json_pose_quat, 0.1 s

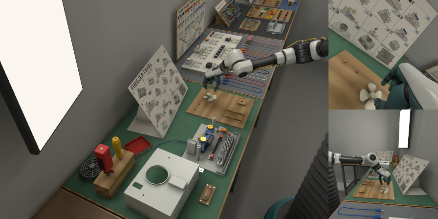R 405 -642 66, 0 0 -100, 74 -67 0, 18, tips 15 24 124, 15 71 126, 7 43 74, -10 40 66, -21 39 59. Base. Camera 994 415 927, -22 -73 -64, -95 32 -3
{"arm": {"position": [0.405, -0.642, 0.066], "rotation": [0.000, -0.914, -0.407, 0.000], "gripper": 0.018, "thumb": [0.015, 0.024, 0.124], "index": [0.015, 0.071, 0.126], "middle": [0.007, 0.043, 0.074], "ring": [-0.010, 0.040, 0.066], "little": [-0.021, 0.039, 0.059]}, "base": [0.000, 0.000, 0.000]}

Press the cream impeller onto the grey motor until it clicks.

{"arm": {"rotation": [0.000, -0.914, -0.406, -0.002], "index": [0.015, 0.071, 0.125], "middle": [0.006, 0.043, 0.074], "ring": [-0.010, 0.040, 0.067]}}
